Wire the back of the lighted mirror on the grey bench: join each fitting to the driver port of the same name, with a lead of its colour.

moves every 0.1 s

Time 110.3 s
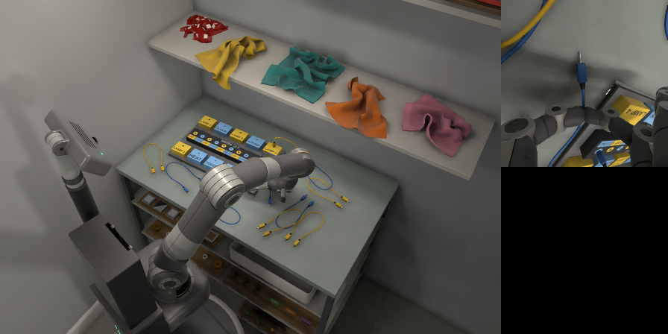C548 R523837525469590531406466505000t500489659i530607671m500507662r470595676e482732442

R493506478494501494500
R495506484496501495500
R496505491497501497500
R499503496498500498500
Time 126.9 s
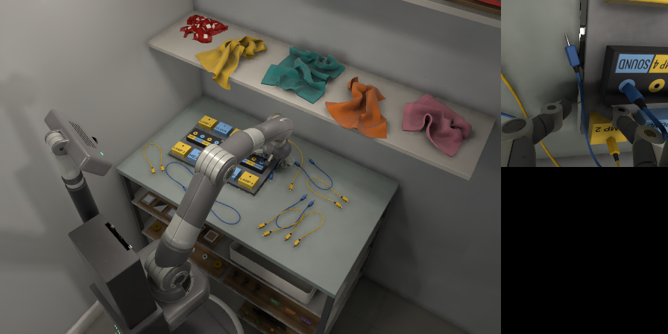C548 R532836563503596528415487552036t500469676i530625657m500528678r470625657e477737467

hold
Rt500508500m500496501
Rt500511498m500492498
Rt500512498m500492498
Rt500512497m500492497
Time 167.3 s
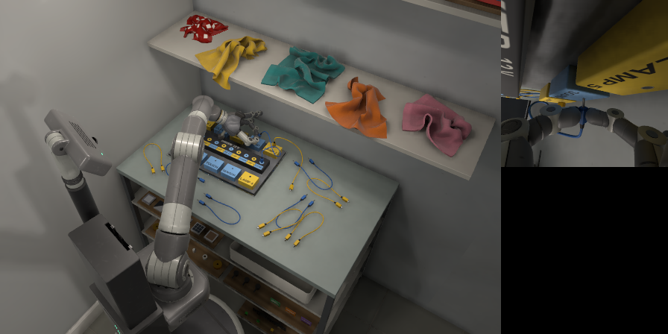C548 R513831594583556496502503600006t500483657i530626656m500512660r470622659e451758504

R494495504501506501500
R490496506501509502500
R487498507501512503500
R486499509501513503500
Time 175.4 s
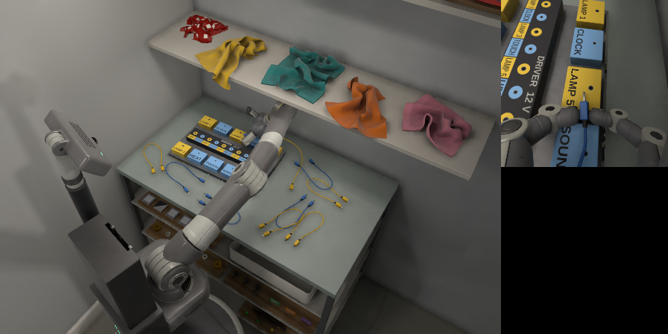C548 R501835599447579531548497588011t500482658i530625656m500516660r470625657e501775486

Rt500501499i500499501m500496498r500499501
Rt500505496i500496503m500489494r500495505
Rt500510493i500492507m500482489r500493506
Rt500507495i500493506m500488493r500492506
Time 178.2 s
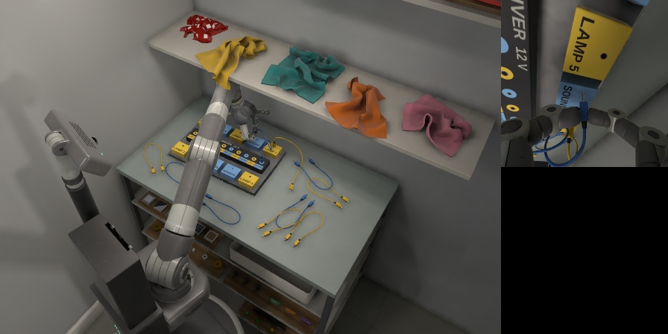C548 R510828595546588490528496596006t500484656i530626655m500513659r470626656e464763504

R506494497491495466500e468497508
R506495497492495469500
R503497498495496476500
R502499498497498484500
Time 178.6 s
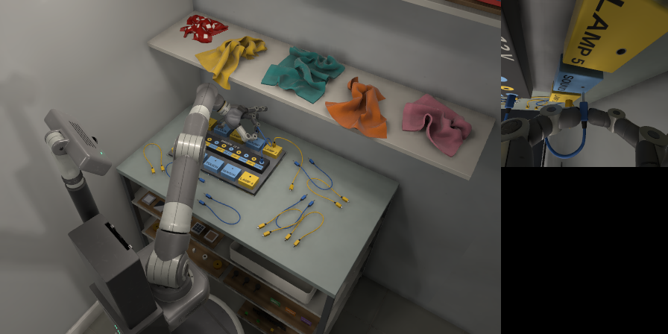C548 R513826594577562486521496598006t500484656i530626655m500513659r470626656e452762507

R502499498498499491500
hold
hold
hold
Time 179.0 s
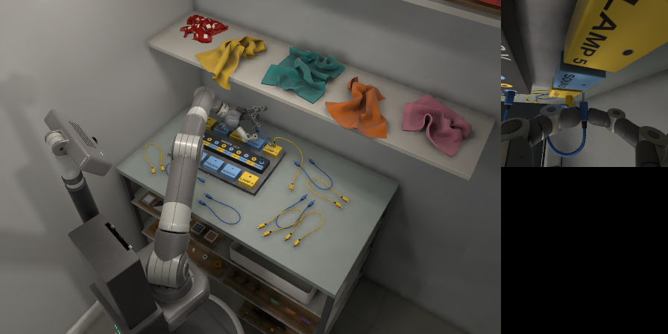C548 R513826594580558486520496598006t500484656i530626655m500513659r470626656e450763508

R500503500502500500500
R500507499503500500500
R501507499502500499500
R501506500
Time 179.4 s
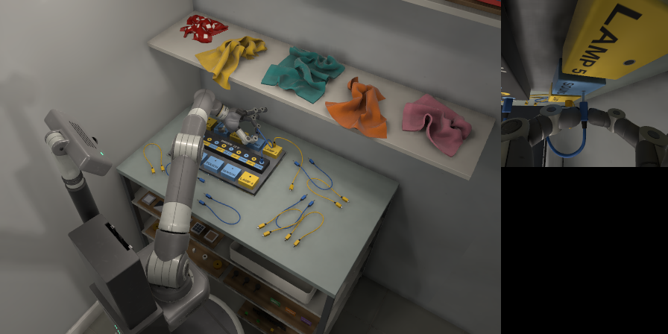C548 R513828594581557488520493598006t500484656i530626655m500513659r470626656e450762507

R500505500
R500505499
R500505500
R500506500
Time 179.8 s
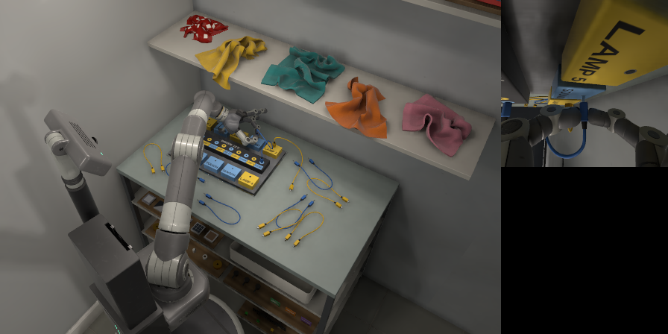C548 R513830594581557488520493598006t500484656i530626655m500513659r470626656e450763507

R500505500500500501500
hold
hold
R500501500t500502499m500496498
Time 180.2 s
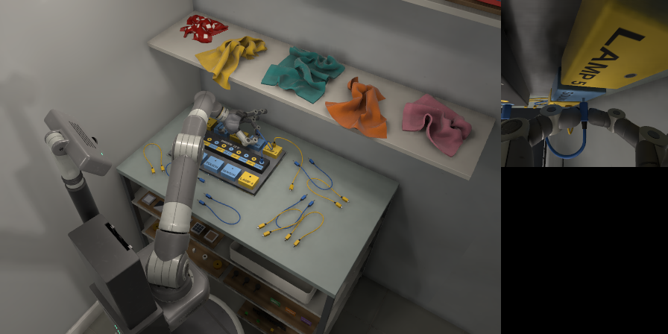C548 R513830594581558488520493598006t500484656i530626655m500513659r470626656e451763507

R500500500t500500499m500499500
Rt500498500m500501500
R500500500500500502500t500498500m500502500
R500498500502499512500
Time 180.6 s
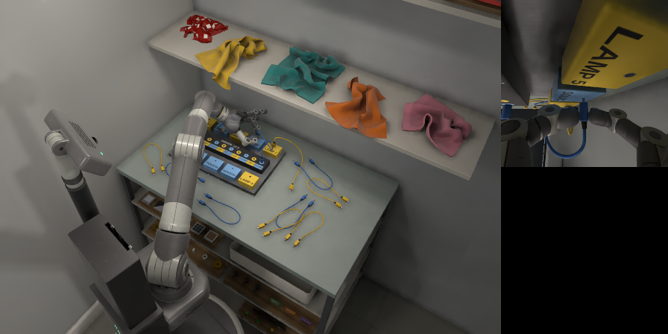C548 R513831594578561488520493598010t500482656i530626655m500515660r470626656e451763507

R501495500504498524500t500499500
R503492499506498532500
R502492500507498536500
R501491501507498535500
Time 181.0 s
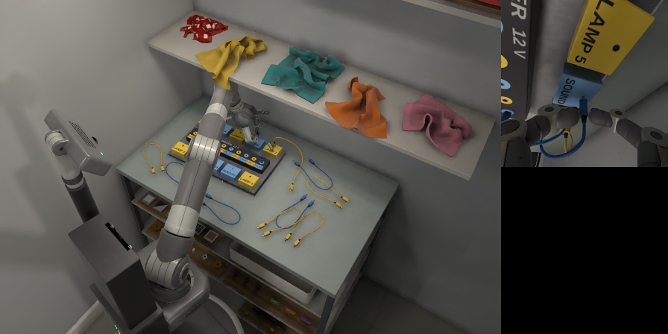C548 R512829594542591497520494598011t500481656i530626655m500516660r470626656e465758500

R502492500506498530500
R501496500503499518500t500500501i500500501m500501500
Ri500499501m500502500r500499501
Rt500499501
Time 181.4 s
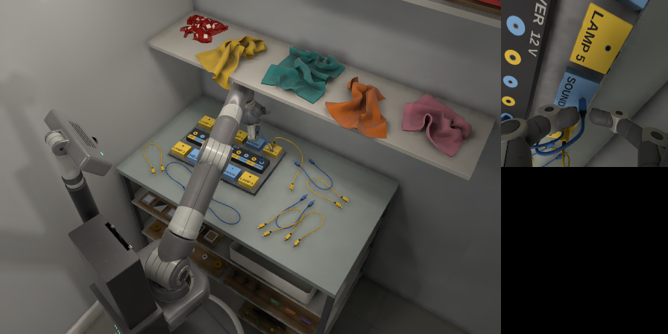C548 R512827594522598501520494598012t500481657i530626656m500516660r470626656e473760497

Ri500499501
hold
hold
R501500500t500505501m500495501
R502500499
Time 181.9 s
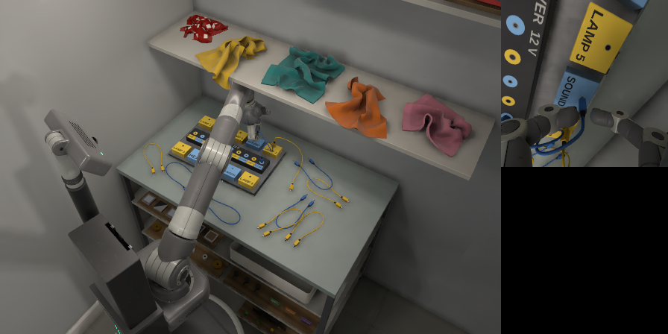C548 R512827594522598502520494598012t500481657i530625656m500517660r470625657e473760497

R502501499m500495500
R501500500t500501500m500494500
Rt500498500m500494500
Rt500504497i500498502m500493496r500499501
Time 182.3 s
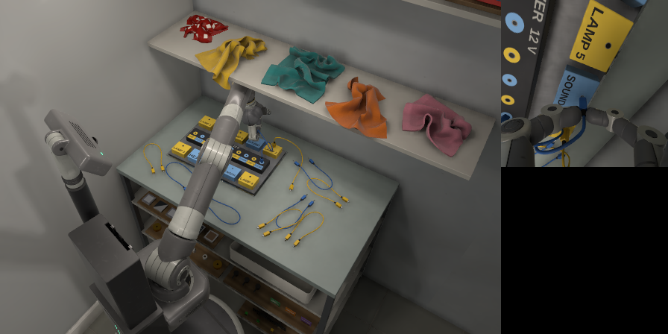C548 R513827594522598502520494598004t500483659i530625656m500511661r470625657e474760497

Rt500513493i500493506m500483488r500494505
R499501500t500520488i500493506m500474480r500493506
R499503500t500521486i500492506m500471477r500493506
R500506500t500521486i500492506r500492506
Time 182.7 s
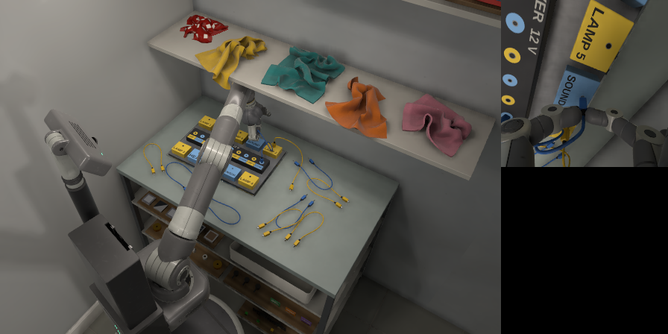C548 R513827594522598502520494598003t500484658i530618662m500511661r470619662e474760497

R500509501500500501500i500492506m500470477r500492506
R500511501i500492505r500492506
R500513500i500492505r500492505
R500513500i500492505r500492505
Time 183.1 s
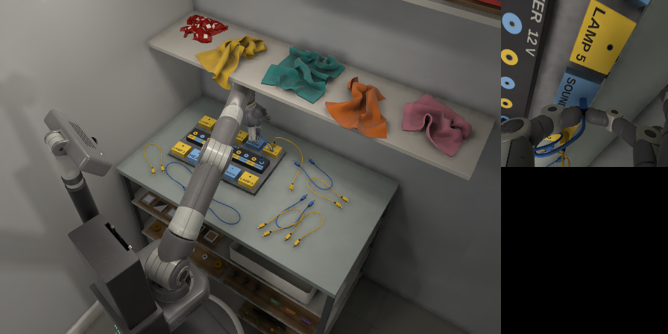C548 R512829594522598502520494598003t500484658i530608669m500511661r470609669e474760497

R501514500i500492505
R501517500i500492505r500494503
hold
hold
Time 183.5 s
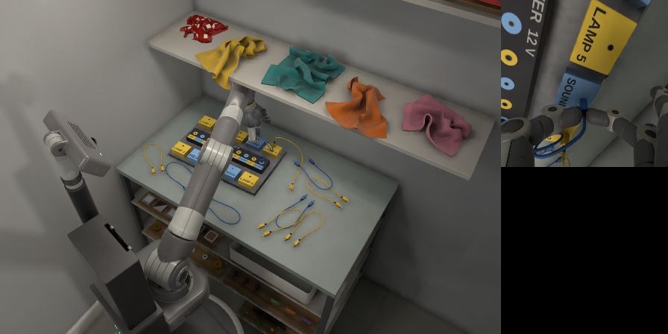C548 R512829594522598503520493598004t500485658i530599675m500512660r470601674e474759497

R501508501t500520488i500499500r500497501
R499501500499500500500t500514491i500507496m500477485r500505497e502501500
R495500501499500495500t500503497i500515491m500494495r500516490
R490500500498500489500t500494499i500523484m500507499r500520487
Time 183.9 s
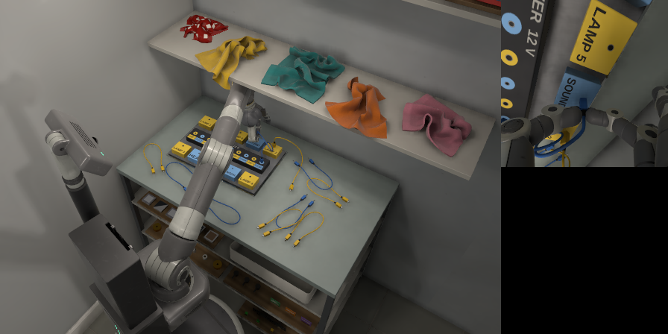C548 R512829594525597501520494598004t500485658i530605672m500511660r470605671e474759497

R478498495496499482500t500493500i500519486m500509500r500516489
R468493488496497478500t500492501i500513490m500510501r500512491
R466488476498495483500t500496501i500506495m500507501r500507494
R469487467499493490500m500502500
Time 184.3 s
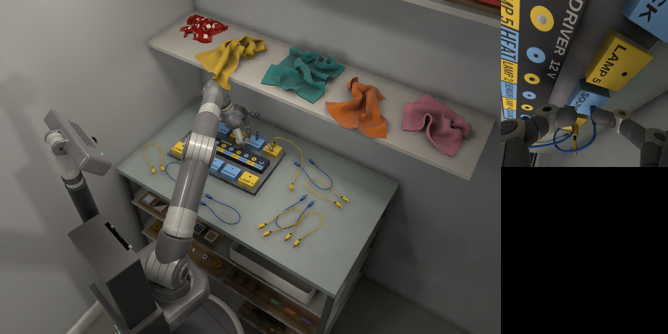C548 R501827589549587499514494599020t500478658i530624657m500521660r470623658e461748493

R473487459499491496500m500499500
R475489453500489501500
R481486448500489506500
R487479447500489509500
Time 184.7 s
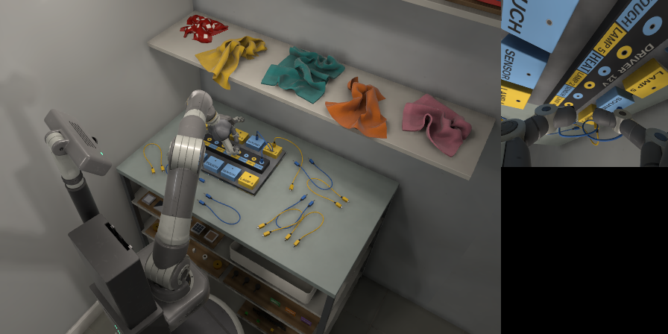C548 R490821569550587507498493600020t500477658i530624657m500520660r470624657e455730470

R493470451499490512500
R500461456498493515500
R506455460498494518500
R509454460498495519500
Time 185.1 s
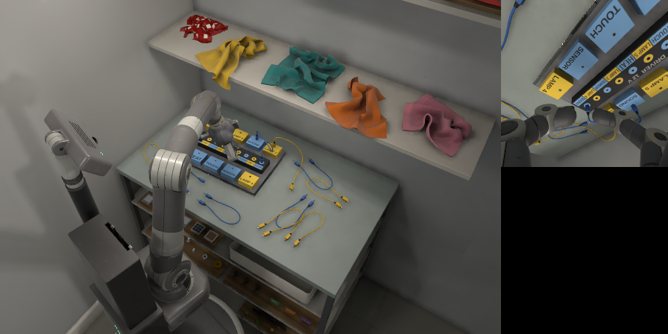C548 R488805549530595512486492599020t500477658i530624657m500520660r470625657e446721446

R513460459497495519500
R519473457495493521500
R526488455494492522500
R531503452494492523500
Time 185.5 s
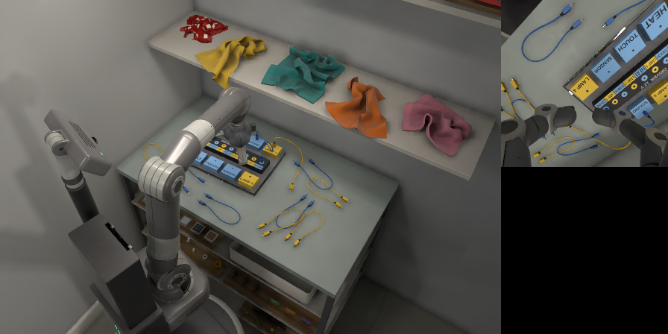C548 R495794529501600509478492597020t500477658i530625657m500520660r470625657e444719438

R532516452493492521500
R532527454493491516500
R529534456494491512500
R527538458495491509500
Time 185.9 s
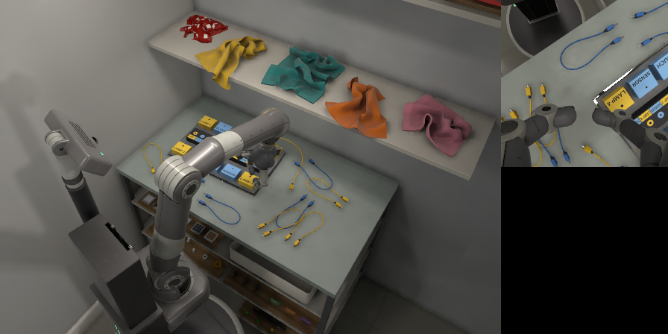C548 R507804508475597499467493594020t500477658i530625657m500520660r470625657e455721440

R526540458496491506500
R524540457497492504500
R521538457499494503500e517504494
R518538459500496502500
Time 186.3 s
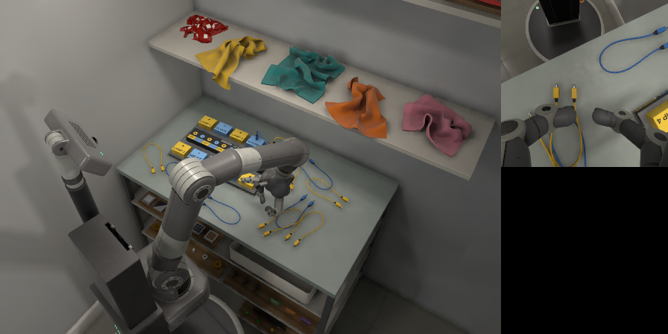C548 R516820491469595492457493590020t500477658i530625657m500520660r470625657e464723439

R514533467501498501500
R508525479501499500500
R504515489
hold
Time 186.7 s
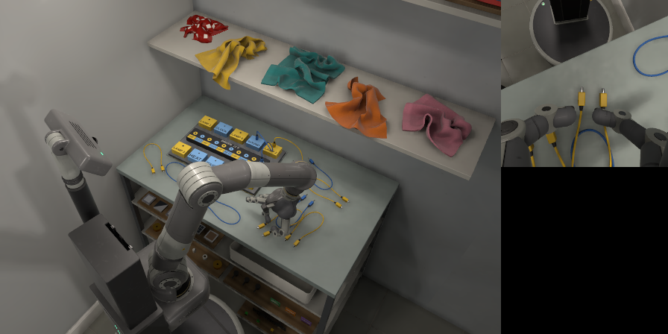C548 R521833478467594493455491589020t500477658i530625657m500520660r470625657e468725437

hold
R500500500
hold
R499502500
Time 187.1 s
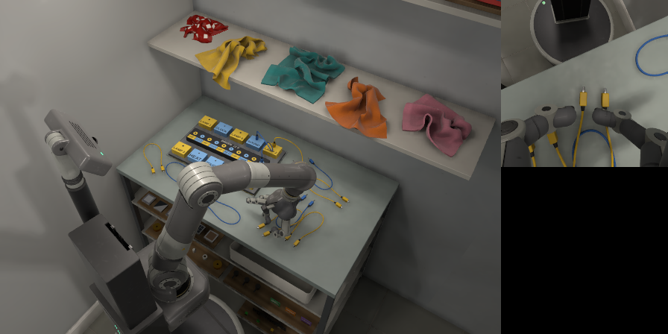C548 R521834478467594493455491589020t500477658i530625657m500520660r470625657e468725437

R497506500500499500500
R496511499
R495516499
R495517499
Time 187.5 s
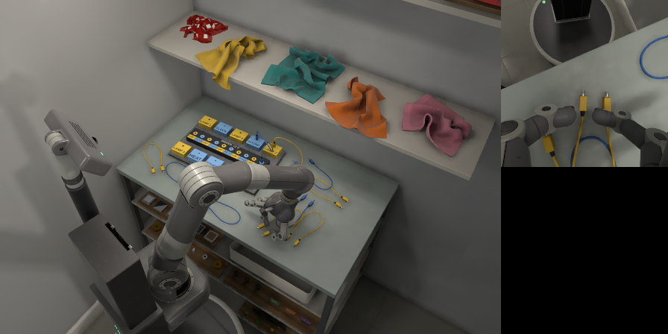C548 R520838477467594492454491588020t500477658i530625657m500520660r470625657e469725438

R496515499
R498510499
hold
R500501500
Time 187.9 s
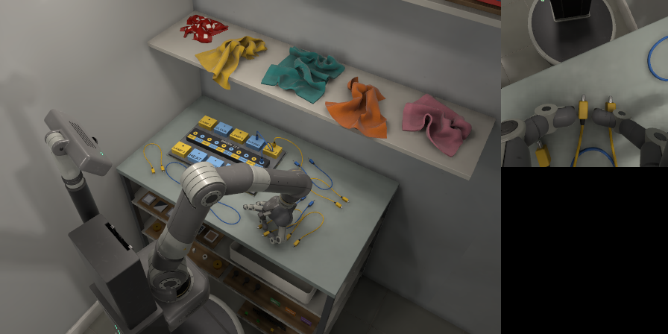C548 R519843477467594492454491588019t500477658i530625657m500520660r470625657e470725438

hold
hold
hold
hold
Rm500501501
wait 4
Rm500502502
hold
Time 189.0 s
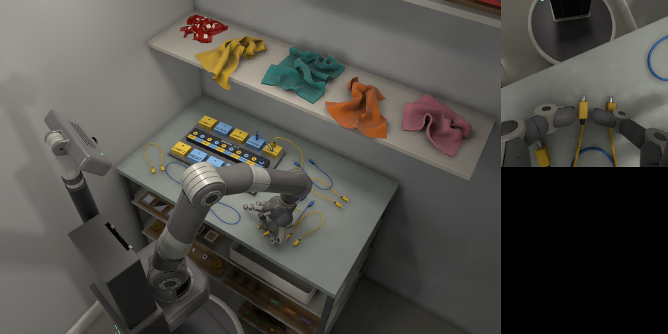C548 R519843477467594493454491588019t500477658i530625657m500520660r470625657e470725438

hold
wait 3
Rt500502500m500499501
Rt500505500m500495500
Rt500505500m500494500
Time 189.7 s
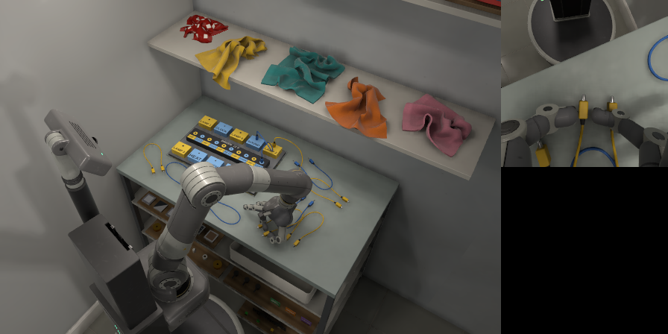C548 R519843477467594493454491588014t500480658i530625657m500517661r470625657e470725438

Rt500504500m500494499
Rt500504500m500494500
Rt500501500m500498500
Rt500501498i500499501m500496497r500499501
Rt500504496i500494505m500491494r500494505
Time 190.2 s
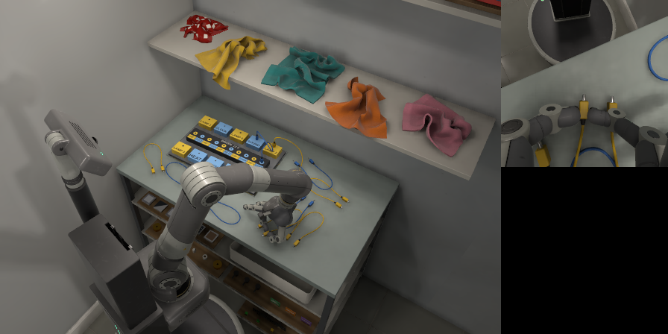C548 R519843477467594492454491588008t500482658i530625657m500514661r470625657e470725438

Rt500507495i500493506m500487492r500493506
Ri500492506m500489494r500492506
Rt500508496i500492506m500488494r500492506
Ri500492506r500492506
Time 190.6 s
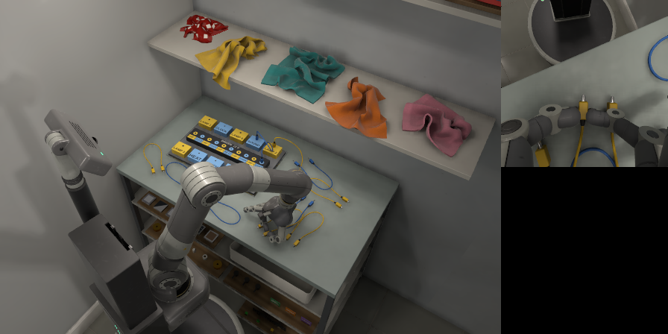C548 R519843477467594492454491588006t500483657i530616664m500512659r470616664e470725438

Ri500492505r500492505
Ri500492505r500492505
Ri500492505r500492505
Ri500492505r500492505
